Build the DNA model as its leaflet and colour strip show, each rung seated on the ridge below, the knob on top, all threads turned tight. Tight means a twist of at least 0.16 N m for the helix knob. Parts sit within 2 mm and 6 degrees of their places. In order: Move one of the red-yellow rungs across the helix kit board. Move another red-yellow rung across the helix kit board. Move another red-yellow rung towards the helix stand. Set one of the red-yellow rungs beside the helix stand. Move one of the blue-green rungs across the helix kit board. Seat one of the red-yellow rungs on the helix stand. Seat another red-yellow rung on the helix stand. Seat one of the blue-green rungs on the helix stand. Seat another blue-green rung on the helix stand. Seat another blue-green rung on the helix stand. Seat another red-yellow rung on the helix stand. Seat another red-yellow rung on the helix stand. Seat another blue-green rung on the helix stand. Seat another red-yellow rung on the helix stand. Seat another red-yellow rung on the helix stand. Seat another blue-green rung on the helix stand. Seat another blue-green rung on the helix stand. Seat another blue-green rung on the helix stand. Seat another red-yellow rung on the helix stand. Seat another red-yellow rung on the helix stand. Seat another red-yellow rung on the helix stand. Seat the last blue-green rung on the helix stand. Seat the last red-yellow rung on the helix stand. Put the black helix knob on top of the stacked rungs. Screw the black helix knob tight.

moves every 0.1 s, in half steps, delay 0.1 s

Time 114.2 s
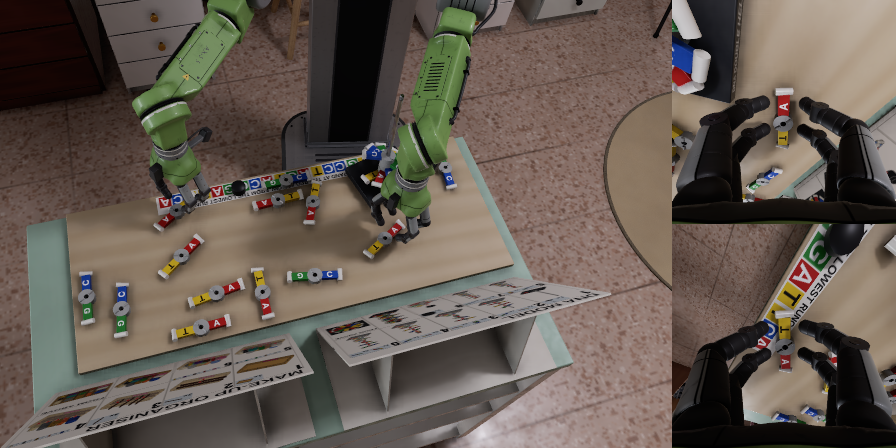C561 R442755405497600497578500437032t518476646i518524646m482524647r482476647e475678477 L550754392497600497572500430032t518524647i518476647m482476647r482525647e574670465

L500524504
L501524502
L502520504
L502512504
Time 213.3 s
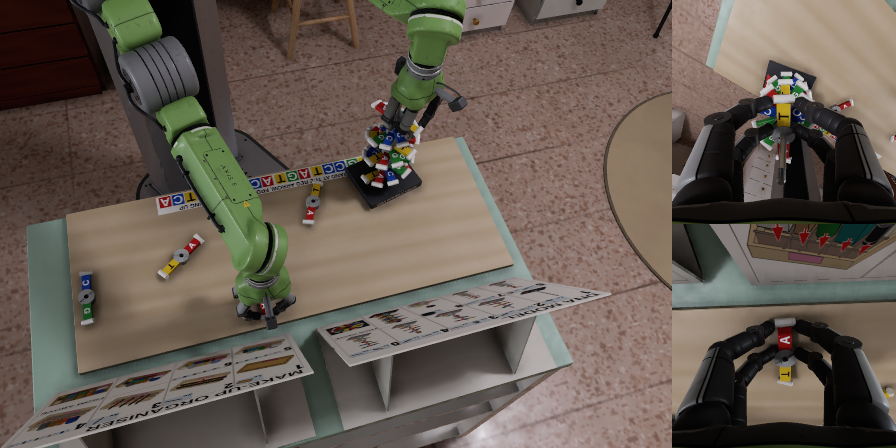C561 R487761350499600504404500473020t518483647i518519648m482520647r482482648e447671407 L551711421501600505432504426023t518519647i518479647m482480647r482520646e510656483

Rt500516493i500477490m500477490r500523489 Lm500497500r500503500
hold
Rt501514494r500521491
hold
hold
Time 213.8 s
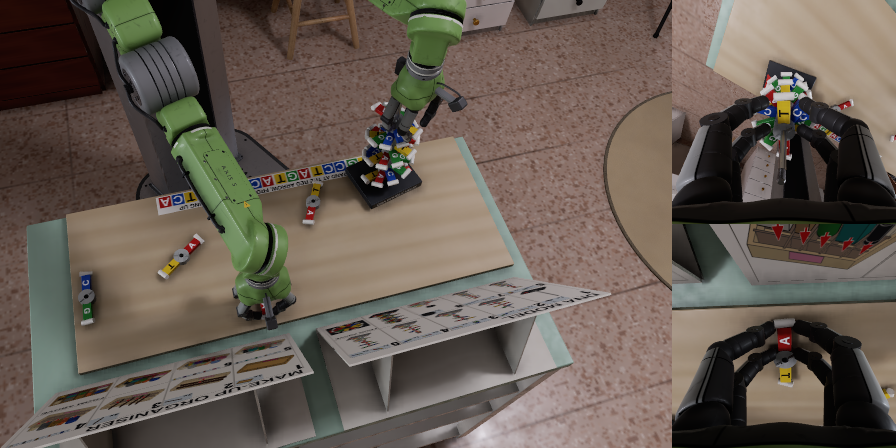C561 R487761350499600504404500473018t518484646i518518646m482518646r482483646e447671407 L551711421501600505432504426032t518524647i518476647m482476647r482524646e510656483

hold
hold
R500498504
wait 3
R500478504 L507484496
R501456506500496500500 L517470493500494500500
R506432515500474500500 L534462504500472500500
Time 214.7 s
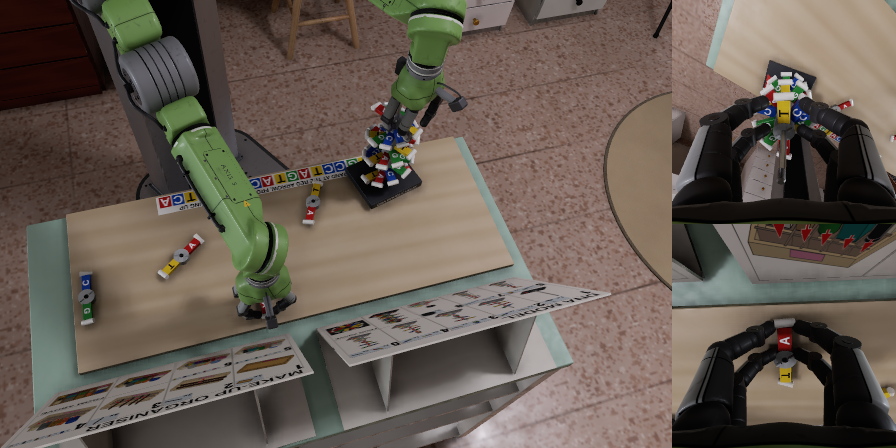C561 R487760350499600504404500473018t518484646i518518646m482518646r482483646e446672408 L552710420501600505432504426032t518524647i518476647m482476647r482524646e510655483

R512418530502450499500 L545466521498450501500
R527408547502446499500 L550474537498434501500
R542408557503452501500 L543482550498428501500
R550412564501462502500 L531490561498426501500
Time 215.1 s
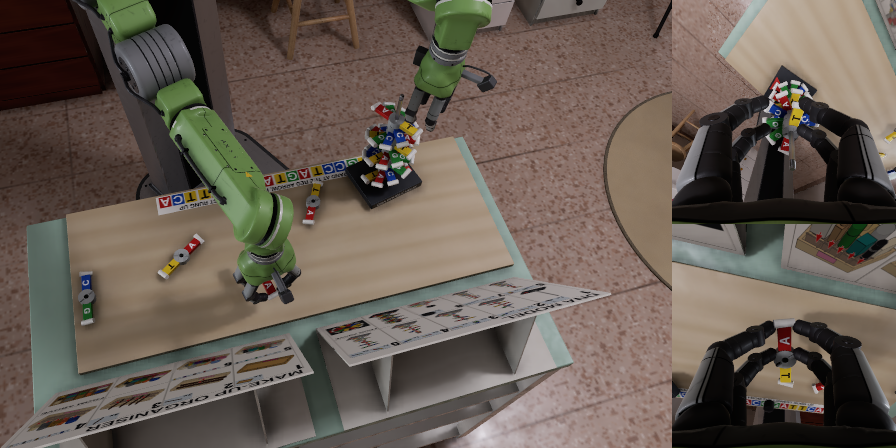C561 R490744355499600504414501448018t518484646i518518646m482518646r482483646e445671415 L560704423499600504459503409032t518524647i518476647m482476647r482524646e515652482

R556416565503470501500 L515498569498426501500
R558420564504476503500 L494508581498428501500
R559420563504480503500 L474516591500430500500
R559422566503482501500 L454524595501438502500
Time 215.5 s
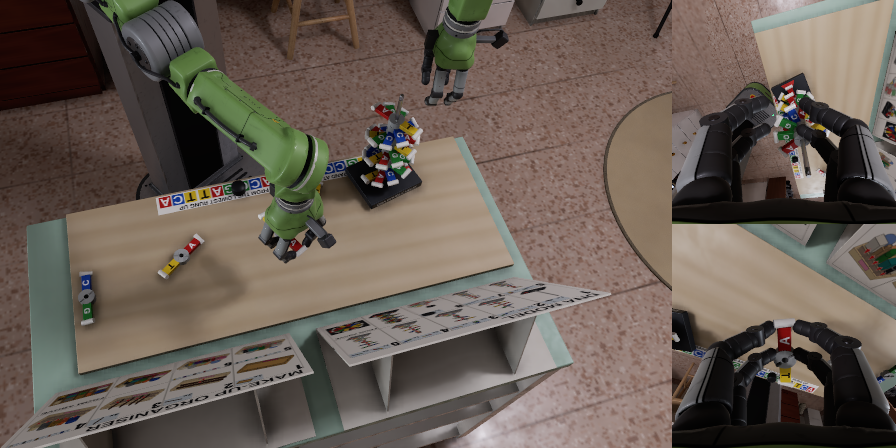C561 R501726368497600504429500430018t518484646i518518646m482518646r482483646e448665421 L564703437497600501511501401032t518524647i518476647m482476647r482524646e514657492

R559422566502484499500 L440528594501450502500
R560422565503486501500 L430534590501460502500
R560424565501486502500 L427536587501466502500
R560424565501486502500e540446515 L426536586501470502500
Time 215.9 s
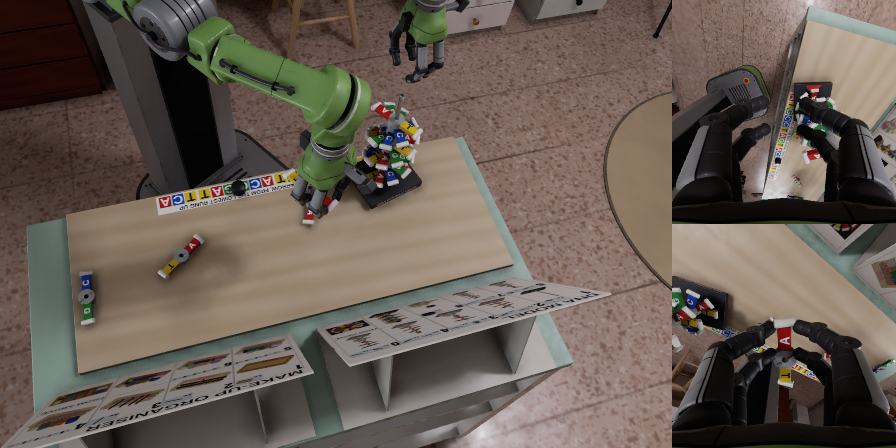C561 R513710382496600504438501422018t518484646i518518646m482518646r482483646e454658425 L552709456497600498549500413032t518524647i518476647m482476647r482524646e500666509

R560424565502486499500e542442514 L427538583501472502500
R559422563502486499500 L429536579501472502500
R559424563502486499500 L435532574501474502500
R559424563500486500500 L452522554501482502500
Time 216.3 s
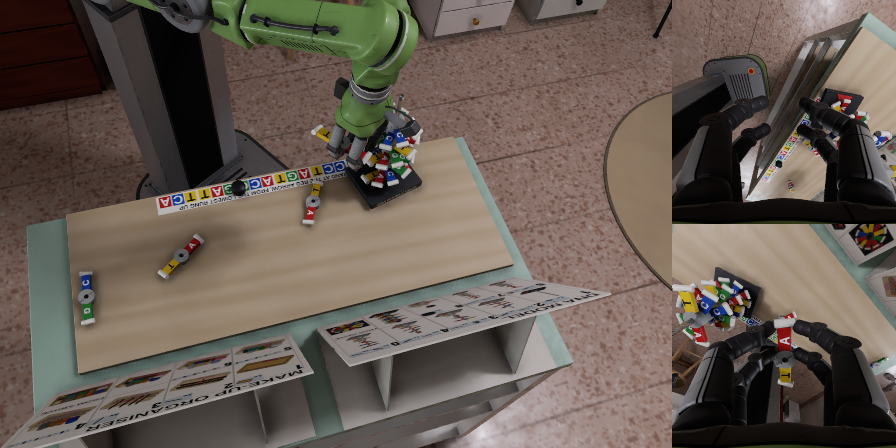C561 R526694395495600504446501416018t518484646i518518646m482518646r482483646e462646428 L538716473497600497567499426032t518524647i518476647m482476647r482524646e483673525

R560426565500484500500 L470516532503490501500
R564434568503480501500 L485508515
R566446571503476501500 L494504506
R565480574502468499500e555480527 L496502502500500500500
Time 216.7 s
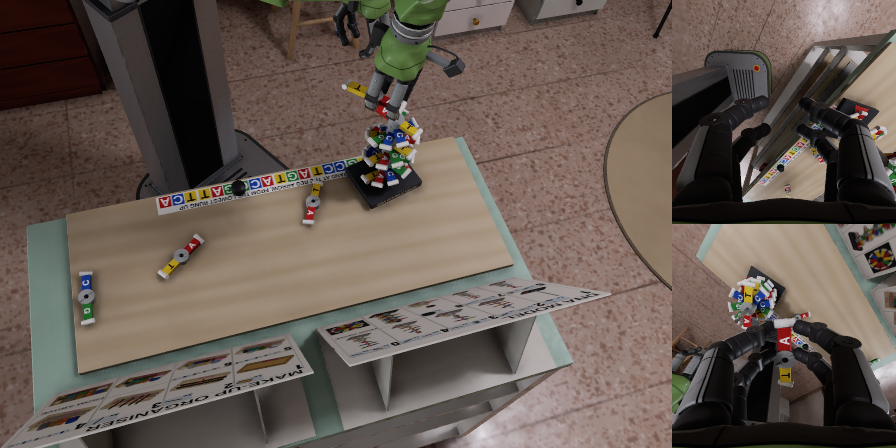C561 R539679409494600504457501410018t518484646i518518646m482518646r482483646e472634432 L531719481497600497574500432032t518524647i518476647m482476647r482524646e475674532

R561516571502460499500
R543556554502460499500
R522574532502468499500
R505570513501480497500
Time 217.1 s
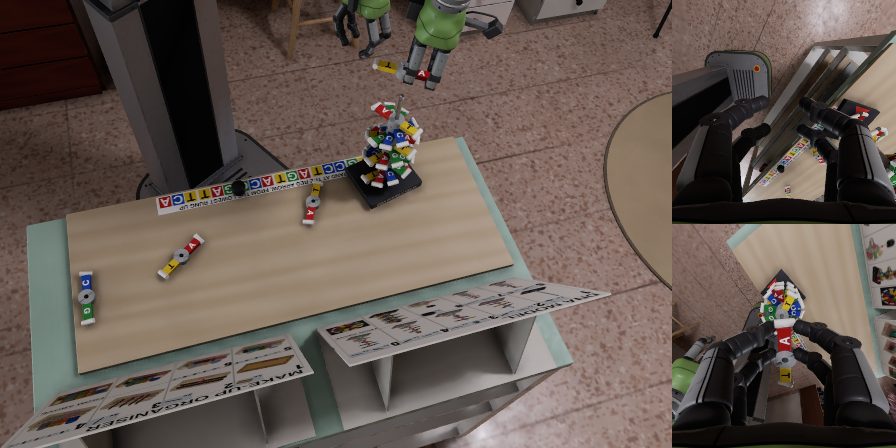C561 R552681423492600503481501402018t518484646i518518646m482518646r482483646e483632438 L531720482497600497574500432032t518524647i518476647m482476647r482524646e475675532

R499544503
R495522498
R495510498500500500500
hold
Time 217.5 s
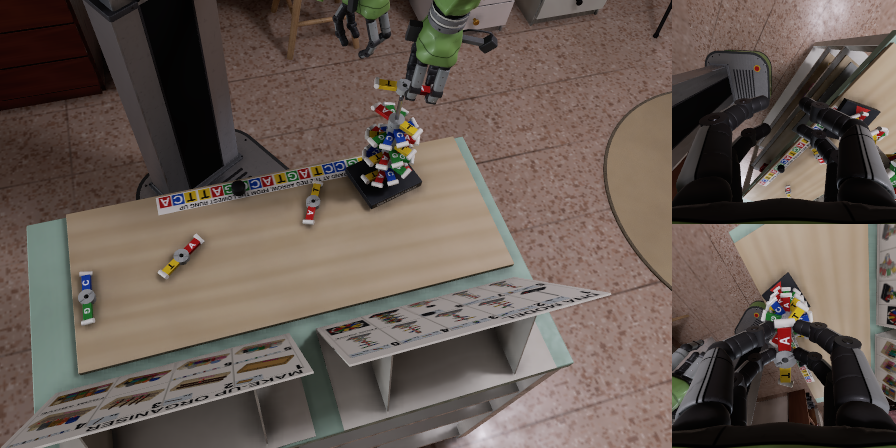C561 R553692425492600503490502401018t518484646i518518646m482518646r482483646e483639439 L530720481497600497574500432032t518524647i518476647m482476647r482524646e475675532

hold
hold
hold
hold
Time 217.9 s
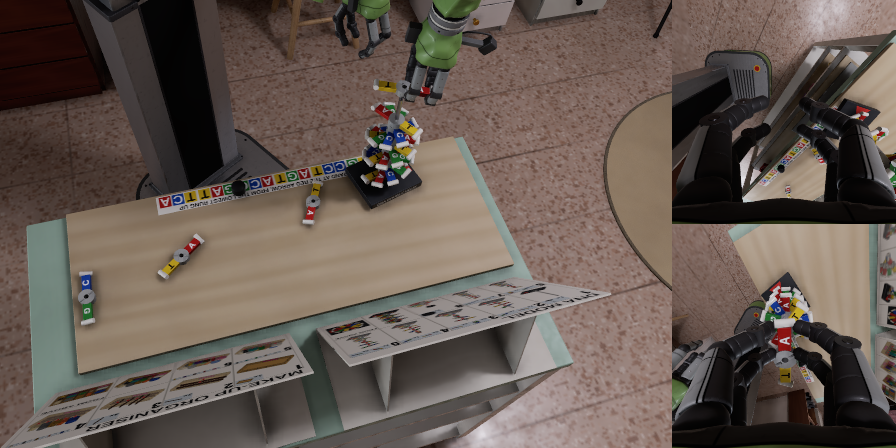C561 R553692425492600503490502400018t518484646i518518646m482518646r482483646e483639439 L531720481497600497574500432032t518524647i518476647m482476647r482524646e475675532

hold
R495500498 L495498498
R494500497 L494498497
R495498498
hold
